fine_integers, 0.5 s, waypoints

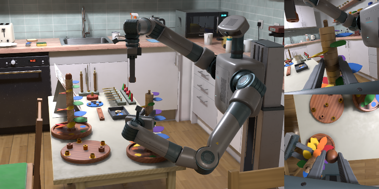R 601 17 371, 0 0 -100, -15 -99 0, 34. L 532 105 222, -46 -89 0, -89 46 0, 39. Base. Camera 866 1934 868, -16 -95 -29, -99 16 0
60124,1737,37086,-31293,2401,-55,3448,53171,10515,22246,8460,-13968,8485,3887,0,0,0

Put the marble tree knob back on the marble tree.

53396,10137,37286,-28005,-14230,-41,0,53194,10551,22189,8475,-13976,8474,2696,22,27,5
